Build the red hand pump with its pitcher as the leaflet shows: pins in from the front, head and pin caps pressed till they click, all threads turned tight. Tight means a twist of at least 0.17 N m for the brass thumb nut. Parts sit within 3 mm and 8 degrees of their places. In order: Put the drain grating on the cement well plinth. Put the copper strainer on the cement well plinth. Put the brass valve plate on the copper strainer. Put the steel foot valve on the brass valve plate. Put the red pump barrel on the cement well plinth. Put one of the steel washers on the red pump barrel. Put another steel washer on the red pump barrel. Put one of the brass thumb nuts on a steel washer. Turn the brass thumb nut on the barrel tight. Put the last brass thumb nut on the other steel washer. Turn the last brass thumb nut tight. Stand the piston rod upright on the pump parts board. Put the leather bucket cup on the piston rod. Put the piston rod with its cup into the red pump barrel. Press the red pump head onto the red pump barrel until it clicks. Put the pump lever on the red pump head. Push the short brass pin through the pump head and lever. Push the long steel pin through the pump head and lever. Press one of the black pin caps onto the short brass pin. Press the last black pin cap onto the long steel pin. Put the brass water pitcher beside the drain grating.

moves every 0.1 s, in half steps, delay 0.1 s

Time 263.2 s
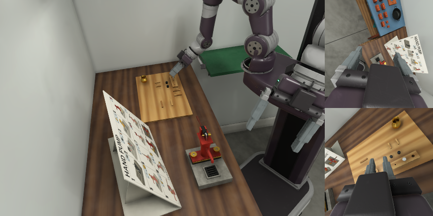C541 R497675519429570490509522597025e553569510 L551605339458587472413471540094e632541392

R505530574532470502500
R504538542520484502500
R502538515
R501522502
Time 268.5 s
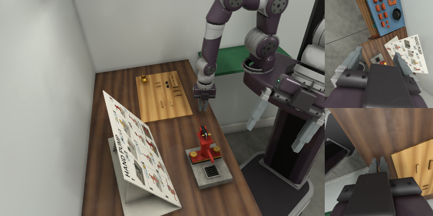C541 R531692464495600500400495506011e551567465 L552605339458586472413471540094e632540392

R542478426522448475500
R535470437527448486500
R523466442526446501500
R513466441519442512500
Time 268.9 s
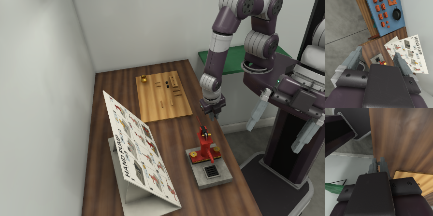C541 R542688444513597522408520465011e554567447 L551606339458587472413471540094e632540392

R506466440512442521500
R503466442507442524500
R502468450505442525500
R503468459504442526500
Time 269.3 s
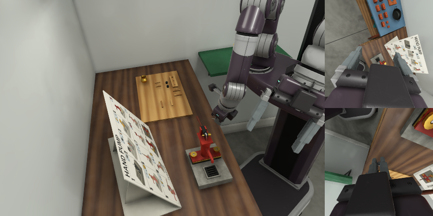C541 R544682433491594534425516435011e567565438 L552606338458587472413471540094e632540392

R500468469505444527500
R496468474506444529500
R495468475506444529500
R495468473504444530500
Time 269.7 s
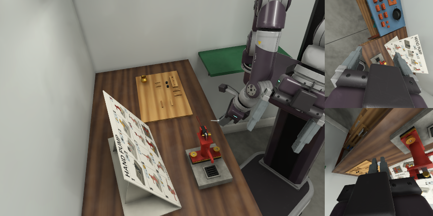C541 R544674423456586525462507408011e579563439 L552605338458587472413471540094e632540392

R498468466499444529500e532490511 Le500502500
R501470460494444525500e525490511
R502476457492450519500e517492509
R498484462493458511500e504492502 Le500498500
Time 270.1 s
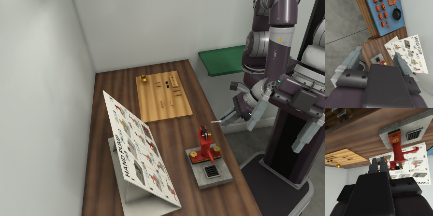C541 R543668416434575502501503400011e585561443 L552606339458587472413471540094e632541392

R479492473496476505500e490496494
R464498487e481502495
R471498494498498501500e485504498
Re495502499
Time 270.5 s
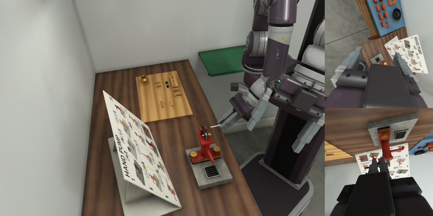C541 R539666409431571486521501402011e584560442 L552605339458586472413471540094e632540392

hold
hold
hold
hold
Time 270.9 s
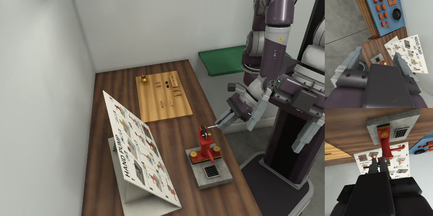C541 R538666409431571485521500402011e583560442 L552606339458587472413471540094e632540392

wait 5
R498500501
R495500499
R487500498
R485498498
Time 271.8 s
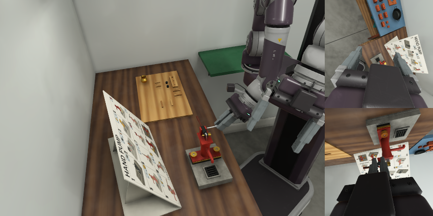C541 R537666409431571485521500402011e583560442 L552605339458587472413471540094e632540392

R483498499
R482498497
R482498497
R483498499
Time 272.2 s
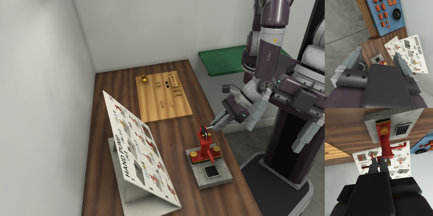C541 R533666408431571485521500402011e580561442 L552605339458587472413471540094e632540392

R483498499
R485498498
R490498499
hold
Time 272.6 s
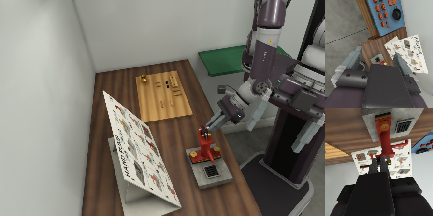C541 R529666407431571485521500402011e578561442 L552606339458587472413471540094e632540392

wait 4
R504500502
hold
hold
R501498502
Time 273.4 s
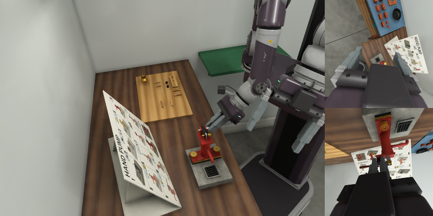C541 R529666407431571485521500402011e578561441 L552606339458587472413471540094e632540392

hold
R501498502500500500510
hold
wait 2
R512498504
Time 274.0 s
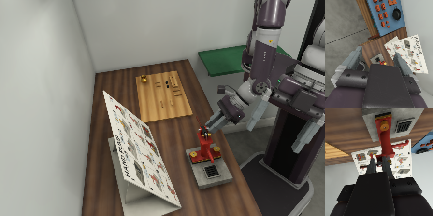C541 R529666407431571485521500402021e578561442 L552606339458587472413471540094e632540392

R536498509
R533506524503500501500
R506524550505500501500
R477536574510500501500
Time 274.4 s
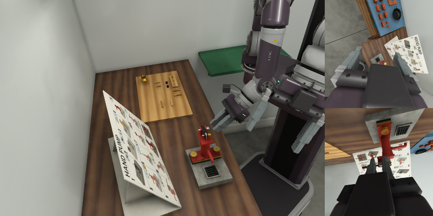C541 R534667410431571486521501402021e581561442 L552606338458587473413471540094e632540392

R457540596513498499500
R449530610513498499500e449512528 Le500502500
R450510619512496500500e445498540 Le500504500
R452494615513494502500e447488555
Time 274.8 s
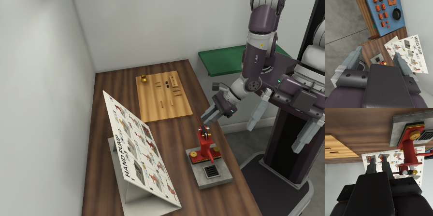C541 R526674428431572491522509403021e573565446 L551606339458587473413471540094e632540392

R448484608514496501500e456484563 Le500500500
R440490599515500494504
R432508592515502482500
R430522582513502471500
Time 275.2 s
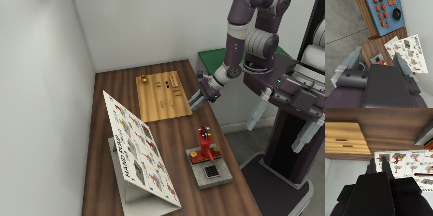C541 R514673451433575495526517405025e563562459 L552605339458586472413471540094e632541392

R437528570508502463500
R449524559501500460500e455508541
R459514552496498458500e483520545 Le500504500
R470500551490496460500e496524544 Le500498500
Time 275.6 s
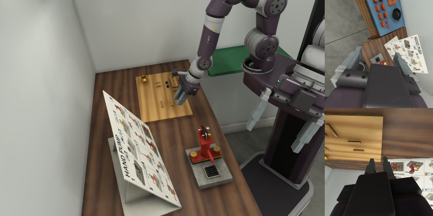C541 R501679466455589499530515406025e552562470 L551606339458586472413471540094e632541392

R480484549482492462500
R488472549477488465500
R491458547473486467500
R497444553468484475500
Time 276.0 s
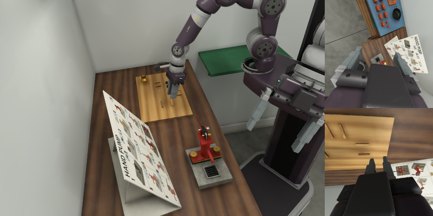C541 R496677476482597486538493408025e550567480 L552605339458587473413471540094e632541392

R502432562461482486500
R494450576465486507500
R476492589476496533500
R474536593490510546500
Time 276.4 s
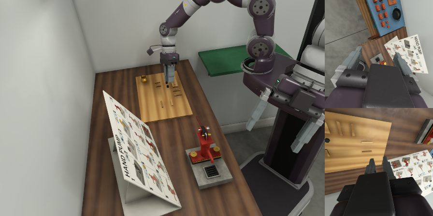C541 R494665489494592460547467418025e547567493 L551605339458587472413471540094e632541392

R489568586503520545500
R504574572506522541500
R512564556501516537500
R510546548497512537500
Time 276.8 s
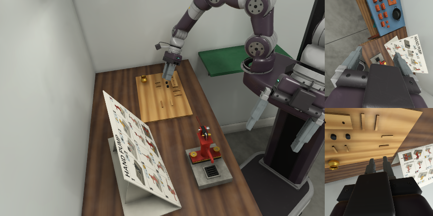C541 R490677507462583459547479414025e550577504 L551605339458587472413471540094e632541392

R501534548497512541500
R495526550501514544500
R491522552507514543500
R493526539507512531500
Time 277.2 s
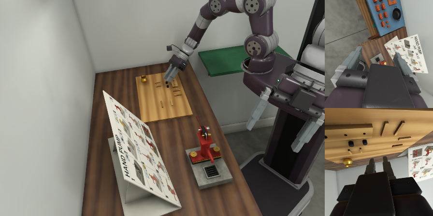C541 R490684518436566461544491411025e555590512 L551605339458587472413471540094e632541392

R499538517504506514500
R501536502
hold
R502504496
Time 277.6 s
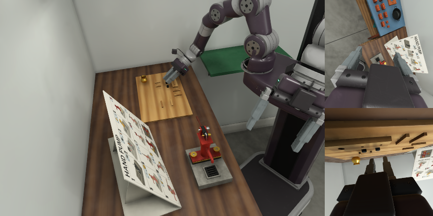C541 R489691524425557466541499409025e556599515 L551605339458587472413471540094e632541392

hold
hold
hold
hold
R502498496
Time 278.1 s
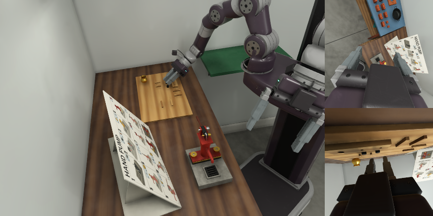C541 R489692523425557467540499409025e556600515 L551605339458587472413471540094e632541392

hold
hold
hold
hold
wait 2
